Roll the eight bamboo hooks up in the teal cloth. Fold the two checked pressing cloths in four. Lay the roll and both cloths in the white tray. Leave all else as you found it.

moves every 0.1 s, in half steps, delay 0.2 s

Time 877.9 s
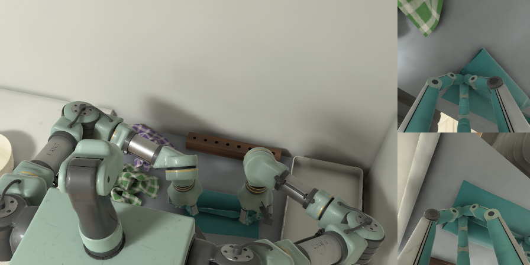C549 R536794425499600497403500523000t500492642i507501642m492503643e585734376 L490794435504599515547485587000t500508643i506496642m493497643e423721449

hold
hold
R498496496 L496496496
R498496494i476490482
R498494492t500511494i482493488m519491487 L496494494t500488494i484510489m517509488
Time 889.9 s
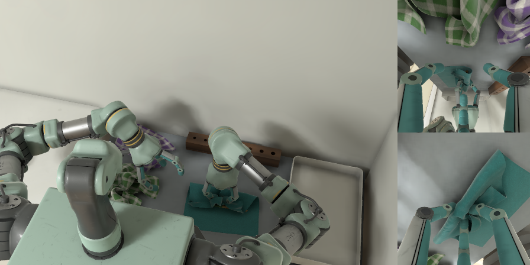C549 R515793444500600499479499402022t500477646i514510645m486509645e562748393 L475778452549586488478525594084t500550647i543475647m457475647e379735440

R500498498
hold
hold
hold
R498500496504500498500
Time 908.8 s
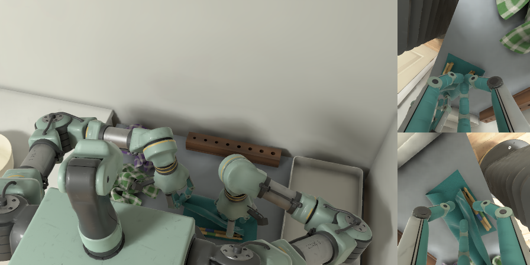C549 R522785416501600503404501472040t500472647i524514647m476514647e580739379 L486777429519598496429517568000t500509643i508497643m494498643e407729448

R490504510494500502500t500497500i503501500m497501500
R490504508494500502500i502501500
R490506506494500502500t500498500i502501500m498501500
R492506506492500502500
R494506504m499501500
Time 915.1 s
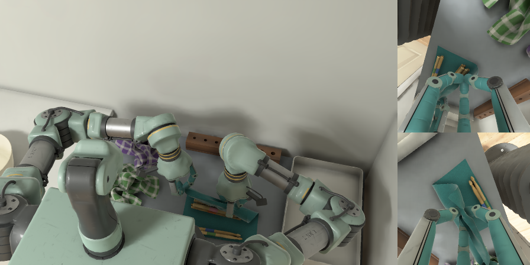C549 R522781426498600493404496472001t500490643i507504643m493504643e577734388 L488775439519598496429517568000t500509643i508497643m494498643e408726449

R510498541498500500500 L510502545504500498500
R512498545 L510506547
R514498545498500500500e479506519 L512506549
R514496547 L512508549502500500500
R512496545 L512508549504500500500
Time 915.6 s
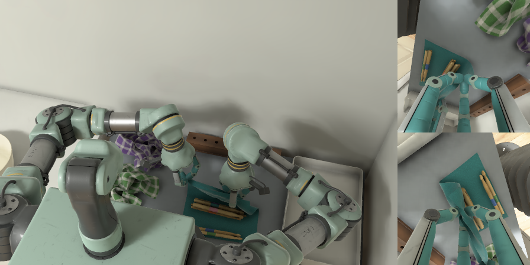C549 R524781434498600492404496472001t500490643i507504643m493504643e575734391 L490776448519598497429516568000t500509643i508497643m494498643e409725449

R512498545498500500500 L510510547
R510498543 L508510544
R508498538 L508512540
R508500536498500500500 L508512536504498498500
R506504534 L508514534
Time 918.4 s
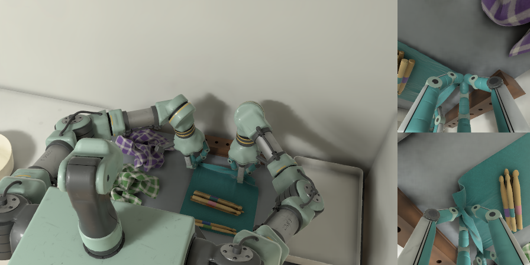C549 R531793460497599487404493472002t500490644i507504643m493504643e558740402 L497793475520598502429513569001t500509644i508497643m493498643e420730447

R500496500t500491503i510506504m489507504 Lt500510503i510493504m489493504
Rt500495501m493504502 Li507496502m493496502
Ri503502500m498502500 Lt500501500i502499500m498498500
hold
R498496500m500501500 Lt500500499
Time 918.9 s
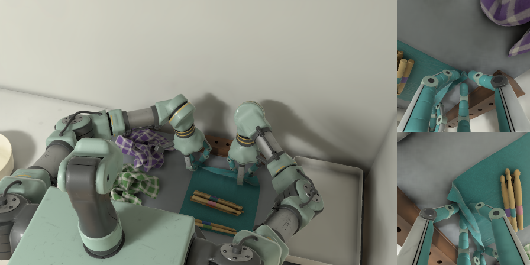C549 R531793460497599487404493472023t500481646i517510646m483510646e558740402 L497793475520598502429513569023t500519647i517490647m483490647e420730447

R500496504m499500500 L498496500t500501500m499500500
R501494512t500499500m499500500 L500494504i501499500
R503490520 L500490506
R503488524t500499500i501501500m499501500 L502488508t500501500m499499500
R505486526t500499500 L502486508
R505486524t500498500i502501500m498501500 L500484506t500502500i501499500m499499500
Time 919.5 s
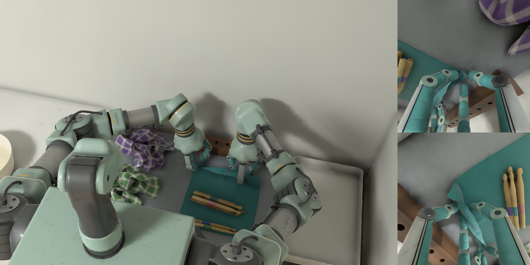C549 R532793463497599487404493472024t500480646i517510646m483510646e556739404 L497792476520598502429513569024t500520646i518490647m483490647e420729447

R503484520 L500482504
R501482512t500498500 L498480502t500502500i502499500m498499500
R502480504 L498480498
R500478498i501501500m499501500 L498478496t500501500
R500474492 L498474492
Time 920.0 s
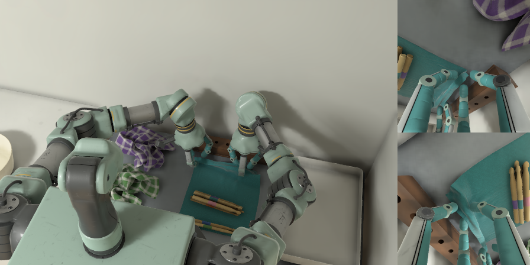C549 R533790468497599487404493472029t500477646i519511646m481511647e553736407 L497790477520598502429513569028t500523646i519489647m481489647e421727447

R500468490t500499500i502501500m498501500 L499470488t500501500i501499500m499499500
R501464486 L497468484
R499462484t500498500i502501500 L497466482t500502500i502499500m498499500
R499460478 L495464482
R499466480 L495468484
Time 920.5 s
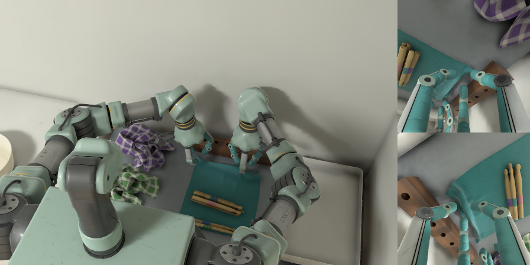C549 R533784466497599487404493472033t500476646i521512646m479512647e557733407 L497784475520598502429513569032t500524647i521488647m479488647e419724449

R499476484 L497478488
hold
hold
hold
hold
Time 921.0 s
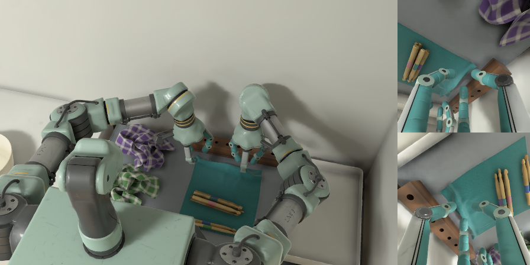C549 R534780464497599487404493472034t500475646i522513646m479512647e560731406 L497780473520598502429513569034t500525647i522487647m478487647e418722449

hold
hold
R496494498
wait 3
R495496472 L493498472500500502500
R493498444502502500500 L490498446498500504500
R492498422e548518454 L488498423496502506500
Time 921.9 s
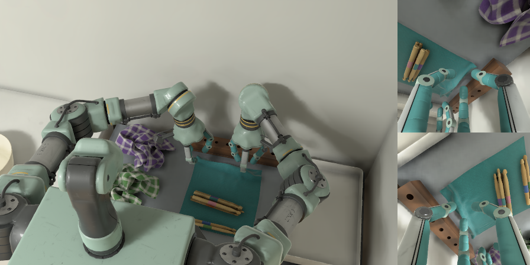C549 R533780463497599487404493472034t500475646i522513646m479512647e561731406 L497780473520598502428513569034t500525647i522487647m478487647e418722449

R490500413502502500500m499501500 L488498419496502506500
R490500415502500498500 L486500419496502506500
R490500419502500498500 L486502423496502506500
R490502423 L487502427496502506500
R489502425502502500500 L487502429496502506500
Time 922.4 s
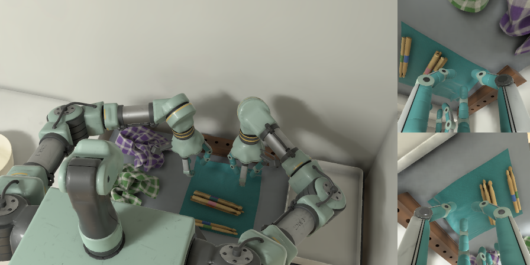C549 R532780449498599489404495473035t500475646i522513646m478513647e571733396 L495780459517599500429512569034t500525647i522487647m478487647e415724449

R491502430 L489502431496502506500
R491504432502502500500t500499500i501500500e524512461 L489502433496502506500t500501500i501500500m499500500
R491504436e520514465 L489504437496502506500
R491504438502502498500 L489504439496502506500
R491506442 L489506443496502506500
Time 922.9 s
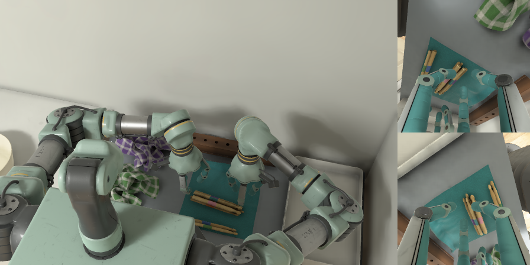C549 R530781433498600491404495474036t500474646i522513646m478513647e578734387 L493782443512599497429511570035t500526647i522487647m478487647e415726449

R490506446502500498500 L488506445496502506500
R490506448502500500500 L490506450496502506500
R490504451504500500500 L490506451496502506500
R492506454 L490506455
R492508458 L490508457
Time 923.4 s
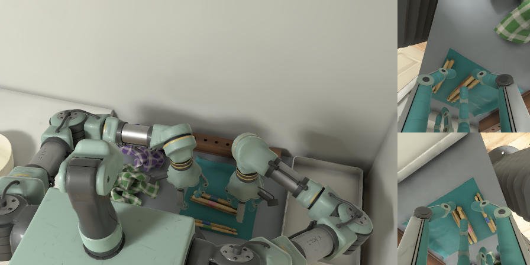C549 R529783423498600492403496474036t500474646i523513646m478513647e581736381 L491783433508599494430510570036t500526647i522487647m477487647e417728448

R492510460 L490510459
R492512462 L490512459
R492514462 L490516461
R492518464e499520478 L492518464
R493518468e497522478 L491518468
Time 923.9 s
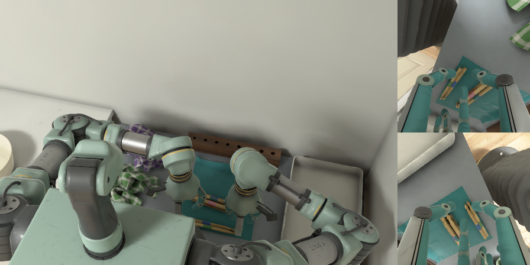C549 R527786414498600494403497474036t500474646i523513646m478513647e583737376 L489786424507600493430510570036t500526647i522487647m477487647e417731447

R493520470 L493520470
R495520474 L491520474
R493520478 L493520476
R495514484 L495514484
hold
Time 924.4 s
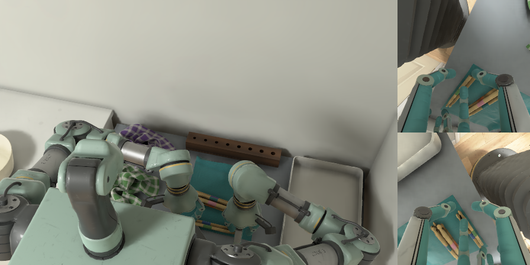C549 R526790408498600494403497474036t500474646i523513646m478513647e583742371 L488790419507600493430510571036t500526647i522487647m477487647e417735445

hold
hold
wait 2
R498500498 L498500498
R498504498 L498504498500500502500
R500508498 L498508498
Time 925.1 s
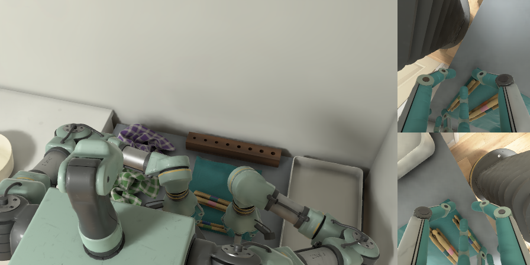C549 R526792407498600494403497474036t500474646i523513646m478513647e583742370 L488792417507600493430510571036t500526647i522487647m477487647e417736444

R500508500 L498508498502500504500
R498506500 L498506498502500504500
R498504500 L500504498502500504500
R498502500 L500502500e508490504
R500500502 L500500502e506486506
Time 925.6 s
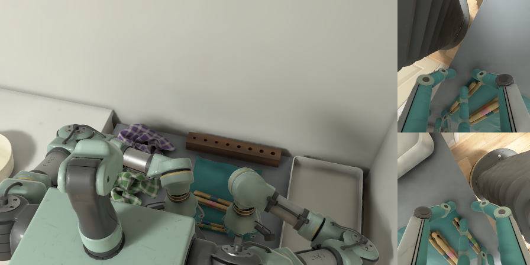C549 R526794407498600493403497474036t500474646i523513646m478513647e583744369 L488794417504600494430508571036t500526647i522487647m477487647e419736444

R500500504 L500498506e504486506
R502498506 L502498508
R502498508 L502498510
R502498508 L502498510
R500498508 L502498508
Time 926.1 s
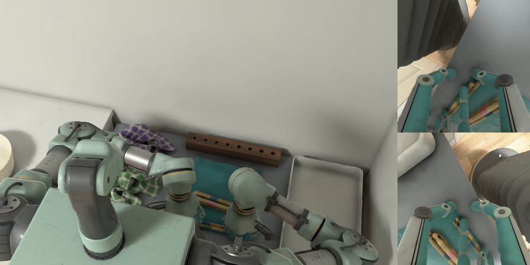C549 R527794408498600494404497474036t500474646i523513646m478513647e583744369 L488794419504600494430507571036t500526647i522487647m477487647e420734445

hold
R498498502 L500500502
R498500500
R498502500 L498502500
L498502500
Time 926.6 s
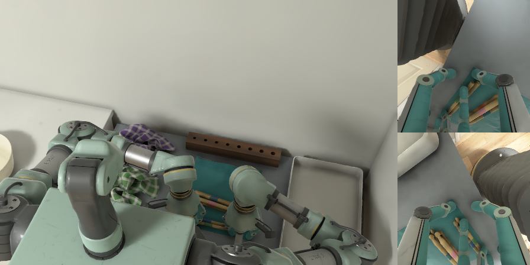C549 R527794409498600494403497474036t500474646i523513646m478513647e582744370 L489794420504600494430507571036t500526647i522487647m477487647e420734445

R498502498
R498500498
hold
Rm499500500
hold
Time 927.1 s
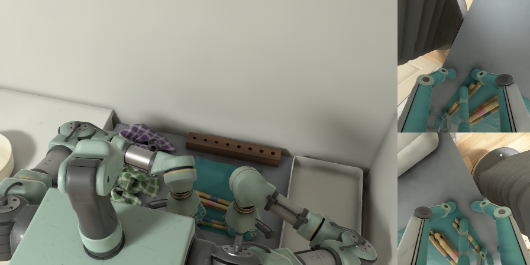C549 R527795409498600494403497474036t500474646i523513646m478513647e582745370 L489795420504600494430507571036t500526646i522487647m477487647e420734445

hold
L498498498
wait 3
R498500500 L498500498
R498502500 L498502498
R498504498 L498504498
R498506498t500499501 L498506498t500501501
R498504498m498500501
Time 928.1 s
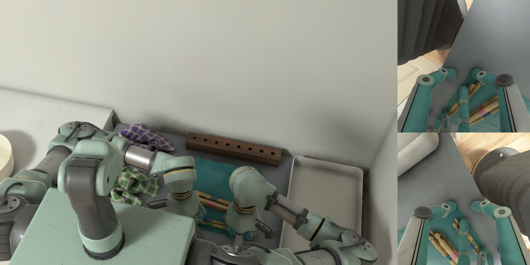C549 R527795410498600494403497474036t500474646i523513646m478513646e582745370 L489795420504600494430507571036t500526646i522487647m477487647e420734445

L498504498
hold
Rt500498501
Rt500502499i497499499m503498499 Lt500498500i497502499m503502499
R496504500t500508497i490495496m509494496 L500504498t500495498i492504497m508504497
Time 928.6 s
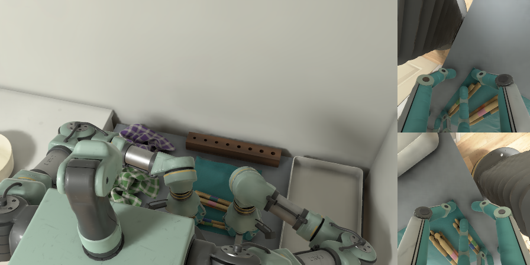C549 R527795410499600494403497474036t500474646i523513646m478513646e582745370 L489795420504600494429507571035t500526646i522487647m477487647e420734445

Rt500515494i481490491m518489491 L502504498t500497499i496502498m504502498
R494502502t500521490i474485484m526485484 L504502498t500490496i488507494m512507494
Rt500520490i477486484m524486484 Lt500503501i502499501m498499501
R492498502t500512494i486492491m515492491 L502500498t500496499i493504498m507504498
R492500502t500512495i486493492m515491491 L502498500t500503503i504498504m496497504
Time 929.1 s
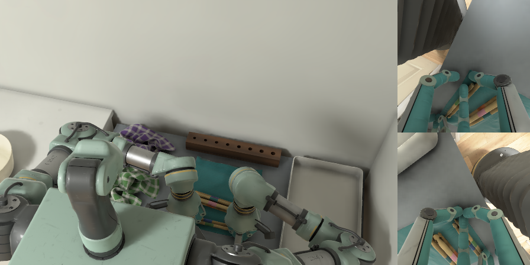C549 R527796410498600493403497474000t500491640i505501637m494503638e582745370 L490796420504600494430507571019t500519644i514492644m485492644e420734445

R492504502i487495493m515491491 L502498500t500501503i501499503m499499503
R494506502t500515492i484493490m517490488 L502498500t500500503i501499503m499500503
R496508502t500513494i486495493m515491491 L504502500t500498502m501501501
R494506502t500512495i488495494m514492492 L504504500t500497501i497502500m503502500
Rt500509496i490496496m511492494 L504504500t500495498i491505496m509505496
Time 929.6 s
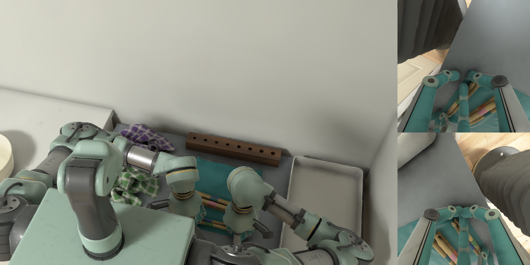C549 R526796410499600494403497474000t500492642i505501640m495504641e581746370 L490795420504600494430507571017t500516646i515491647m485492647e421734445

R494506502t500513493i485493491m516489489 L504504500t500485492i479512487m521512487
R494504502 L504504500t500478486i471517477m529517477
R494504502t500517490i480490485m521487483 Lt500481488i476514480
R492504502t500518489i479489484m522486482 L502500500t500484490i478511482m523511482
R492504502m522486481 L502502500
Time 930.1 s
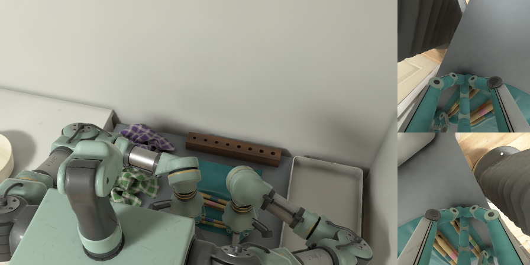C549 R525796411499600494403497474000t500493643i505502641m495505642e580746372 L492796420504600494430507571000t500507642i505499642m495499642e422735444

R492504502 L504506500
Ri479489483
R494502500 L502506498m523512481
L500506498
R496504500t500518488
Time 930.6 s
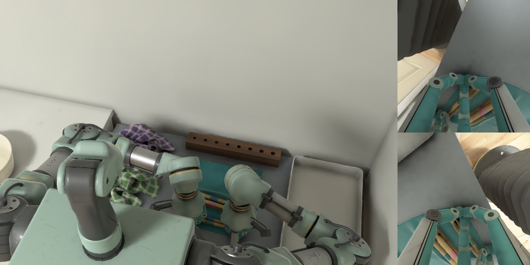C549 R524796412499600494403497474000t500493643i505501641m495505642e580746372 L492796421504600494430507571000t500507642i505498642m494498642e423735444

R498504498 L498504498
R498504498
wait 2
R498500498 L498500500
R498496498 L498496500
R498492500498502500500 L498492500
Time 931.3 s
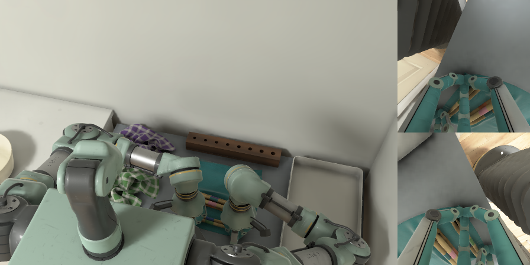C549 R524796412499600494403497474000t500493643i505502641m495505642e580746373 L492796421504600494430507571000t500507642i505498642m494498642e423735444

R498488500 L500488500
R498484500 L498484500
R498480500 L498480500t500483489
R498480500 L498480502
R498480502 L500480504i477512481
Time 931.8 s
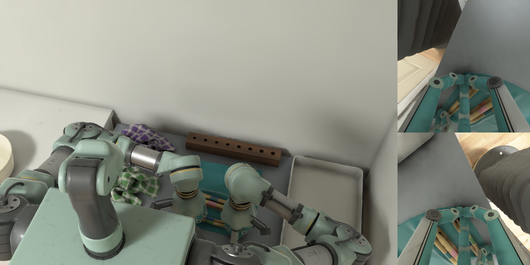C549 R524794412498600493403497475000t500493643i505501641m495505642e580744374 L492794421504600494430507571000t500507643i505498642m494498642e423733444

R500480504 L500480506t500505504i504497505m497496505
R500484504 Lt500503504i503498505m498497505
Lt500501503i501499503m499498503
L498496500t500497501i497501501m503501501
Lt500495500i496502500m504502500
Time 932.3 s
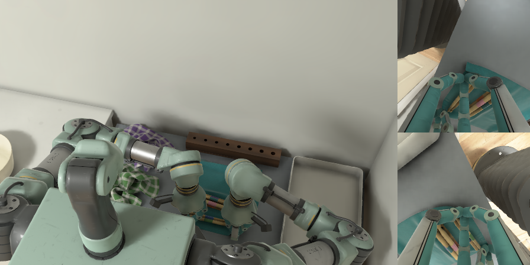C549 R525791413498600493403497475000t500493643i505501641m495505642e581741375 L493791422504600494430507571003t500511646i508496646m492496647e423731445

Lt500495500
L498498498t500495497i494503496m507504496
Lt500495497i493504496m507504496
Lm507504496
Lt500495498
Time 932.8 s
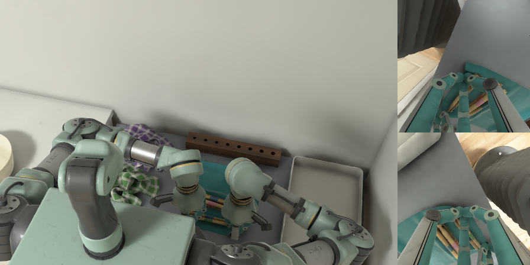C549 R525791413498600493403497475000t500493643i505501641m495505642e581741375 L493791422504600494430507571000t500508647i506496647m494496647e423731445

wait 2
L496498498
L496498496t500498499i496502498m504502498
L496498494t500503499i502498499m498499499
L496498494i503498499m497498499
L496498494t500507499i507496499m493496499
L496498494500500502500t500503500i503498500m496498500
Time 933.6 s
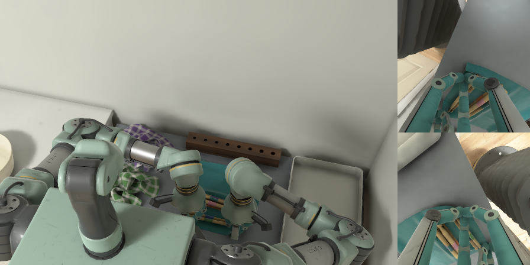C549 R525791413498600493403497475000t500493643i505501641m495504643e581741375 L493791421504600494430507571002t500510646i508496646m492496647e423732445

Lt500507500i506496500m493496500
L496498496m496497500
L496498496t500506500i506496500m494497500
hold
L496500496t500505500i505497500m495497500
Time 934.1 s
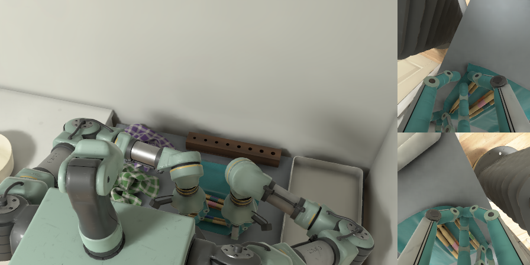C549 R525791413498600493403497475000t500493643i505501641m495504643e581741375 L492791421503600494429507571020t500518646i515491646m485491646e424731445

L496500496t500505500i504498500m496497500
L496500496t500505500i505498500m496497500
L496500498502500502500
L496500498m498499500
L498502498
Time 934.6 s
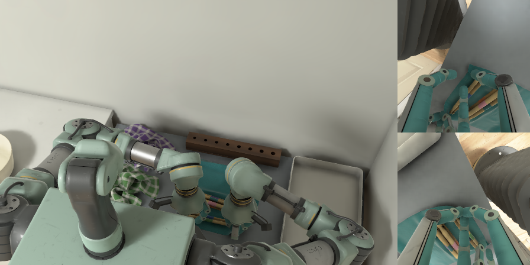C549 R525791413498600493403497475000t500493643i505501641m495504642e581741375 L492792420503600494429506571034t500525646i522488646m479487646e423732445

L498502498
L498506498
L496506498
L496508498
L496508498
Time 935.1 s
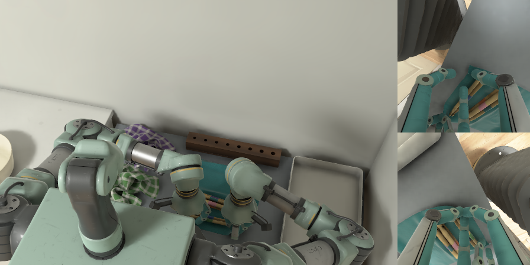C549 R525791413498600493403497475000t500493643i505501641m495504643e581741375 L492793420502600494429505571036t500526646i523487646m478487646e424732445

L498510498
hold
hold
hold
hold
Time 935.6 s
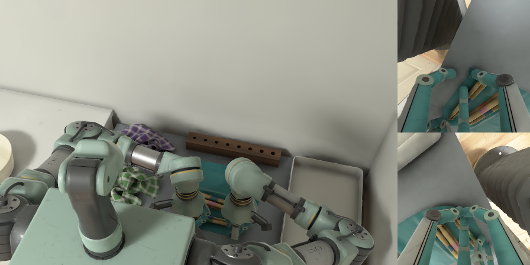C549 R525791413498600493403497475000t500493643i505501641m495504643e581741375 L492795420502600494429505571036t500526646i523487646m478487646e424733444

L498500498
L498502498t500500501
L498504498
L498506498t500501501
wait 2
L498504498
L498504498498500498500
Lt500498500i496502499m504502499
Lt500490497i488507495m513507495
L500504498t500482492i478512488m522513488
Lt500500501i501499502m499500502
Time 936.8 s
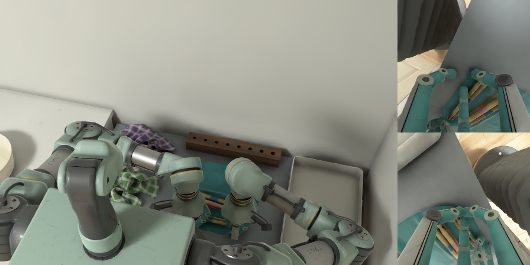C549 R525791413498600493403497475000t500493643i505501641m495504643e581741375 L492795420502600495429505571027t500522645i519490645m482489645e424734444

L502498500t500503502i503498503m496498503
L502498500t500498501i498501501m502501501
L502502500t500504502i502499501m498499501
L502504500t500494498i490506495m511506495
L502502500t500486493i481511488m520511487
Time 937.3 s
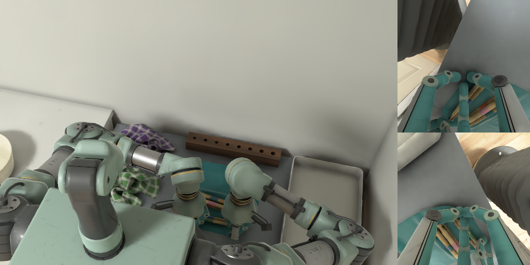C549 R525791413498600493403497475000t500493643i505501641m495504643e581741375 L492796420502600494429506571010t500514643i511494643m489494643e424734444

L502502500t500481489i475514481m525515481
L502500500t500484491i480511485m520511484
L502502498
L502502498
L502504498t500485491i480510485m521511484
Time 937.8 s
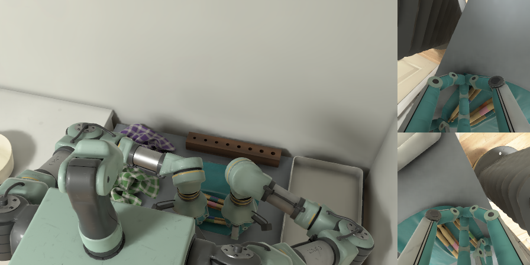C549 R525791413498600493403497475000t500493643i505501641m495504643e581741375 L493796420502600494429506571000t500508642i505499640m495497641e425734444

L502504500
L502504500m521512484
L504504500
Lt500484491
L502502500
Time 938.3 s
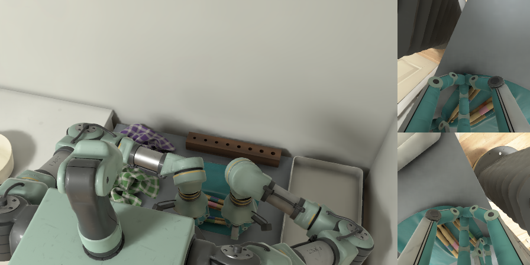C549 R525791413498600493403497475000t500493643i505501641m495504643e581741375 L494796421502600494429506571000t500508642i505499640m495498641e425734444

hold
L500504498t500484490i479510484m522512482
hold
Lt500484490
hold
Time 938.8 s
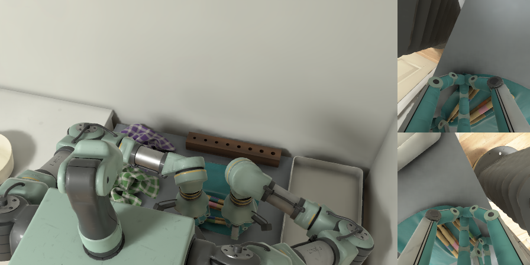C549 R525791413498600493403497475000t500493643i505501641m495504643e581741375 L494796421502600494429506570000t500508642i505499641m495498642e426734444

L498502498
hold
hold
Li479511484
hold
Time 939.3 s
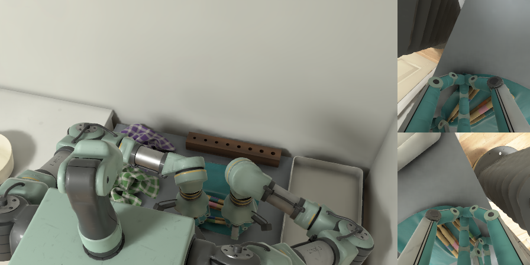C549 R525791413498600493403497475000t500493643i505501641m495504643e581741375 L494796421502600494429506571000t500508642i505499641m495498642e426734444

L498500498
L498494498500500498500
L498490498
R498496500 L498486500498500496500
L496484500t500483489i478511483
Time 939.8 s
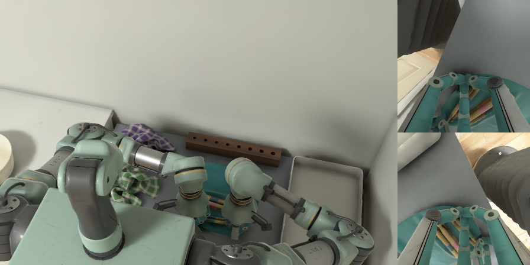C549 R525791413498600493403497475000t500493643i505501641m495504643e581741375 L494796421503600494429506571000t500508643i505499641m495499642e425734444

R498494500 L496484502
R498494500500498500500 L496484502500500496500m523512482
L496484502
R498494502 L496484502t500507504i507494505m494495505
L498486502500500498500t500503504i503496505m498497505
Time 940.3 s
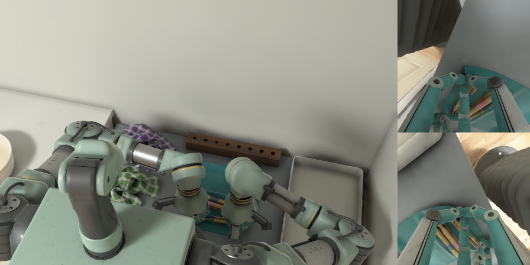C549 R525791413498600493403497474000t500493643i505501641m495504643e581741376 L494793421505600494430508571000t500508643i505499642m495498642e424733445

Li502497504m499498504
Lt500498501i499500502m502501501
Lt500495500i497502501m504503500
L498498498t500499500i501499500m498499500
L498498496498500498500t500501500
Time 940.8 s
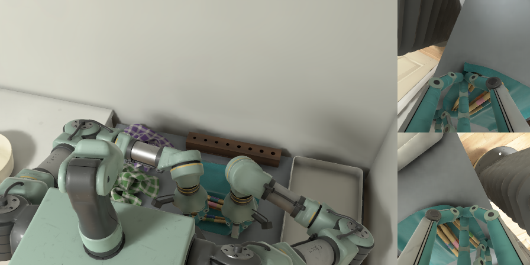C549 R525790413498600493403497474000t500493643i505501641m495504643e581741376 L494792422506600493430509571001t500509647i508496647m494496647e423732445

L498498494496498496500t500505499i504497499m495497499
L498498494494498496500t500504500
L496498494494498496500t500506500i505497500m494496500
L496498494494500496500
L498498494494500494500t500506500i506497500m494497500
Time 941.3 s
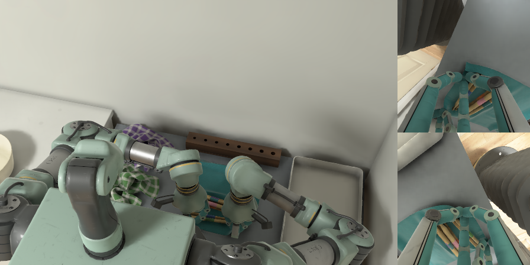C549 R525790413498600493403497474000t500493643i505501641m495504643e581741376 L494792421508599491429512570013t500515647i513493646m487493646e422734445

L498498494m496498500
L498498494496498494500t500506500i506497500m495497500
L496498494494498496500
L496500496
L496502496496500498500
